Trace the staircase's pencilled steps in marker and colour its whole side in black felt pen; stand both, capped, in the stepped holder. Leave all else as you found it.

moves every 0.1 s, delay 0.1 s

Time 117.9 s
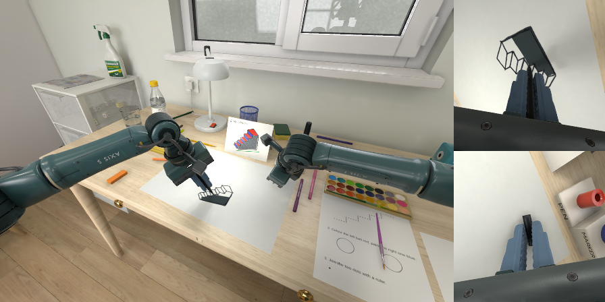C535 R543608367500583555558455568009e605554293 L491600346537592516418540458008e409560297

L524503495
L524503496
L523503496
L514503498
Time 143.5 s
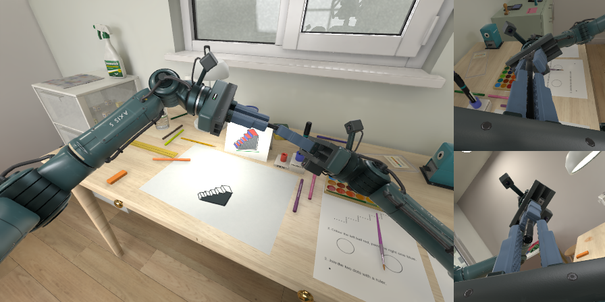C535 R528550338412459525506541591016e613590261 L524547338594527481472535411008e422562302

hold
hold
hold
hold
L500500500500501500520
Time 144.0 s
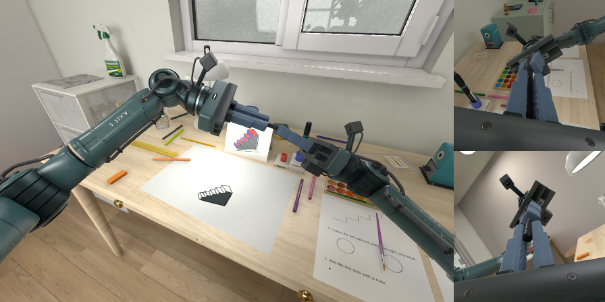C535 R528550338413458525506541591009e613590261 L524546338595527482473535411008e422562302

hold
L500500500500500500500
hold
hold
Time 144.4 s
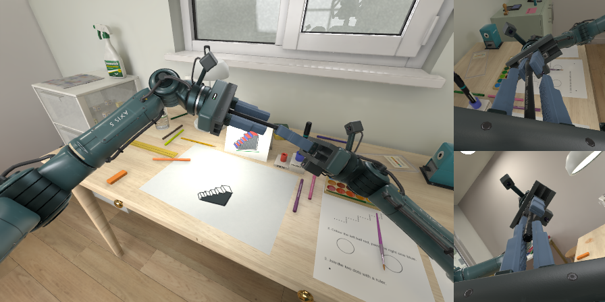C535 R528549338413458525506541591009e613590261 L524546338594527481472535411028e422562302

hold
L497499501
L491497502
L480494504
L469491506
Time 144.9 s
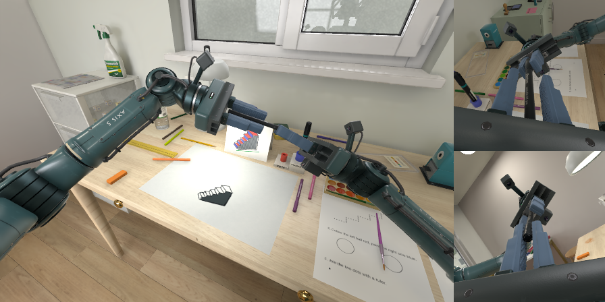C535 R528550338413458525506541591009e613590261 L520545339594527481472535411028e420562301

R500501502498500498500 L462489507
R502502507496501495500 L461489507
R504503514494502489500 L465490507
R505506522490503483500 L475493505e488493496
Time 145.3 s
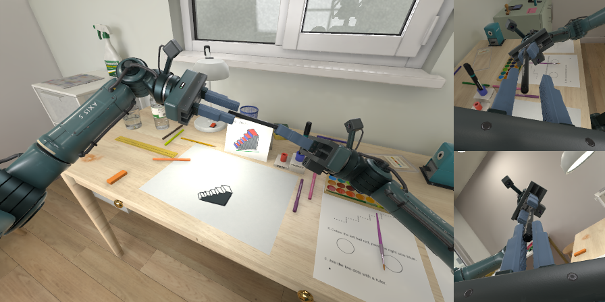C535 R529550341410466528510545589009e616585262 L504541342595527482472535411028e413560298

R508508529486505478500 L486496502
R512510534483506474500e519444518
R514511537481507472500e509448522 L499500500
R514511538480507471500e499453526
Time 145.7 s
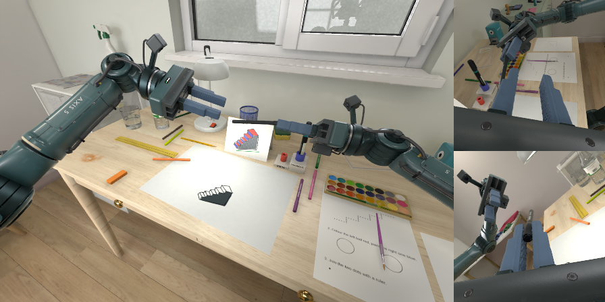C535 R533553352407500536530555578009e623569268 L501540342594527481472535411028e411558298

R514510537479508471500
R515509536479509472500
R515509534480510473500
R515509532480511472500
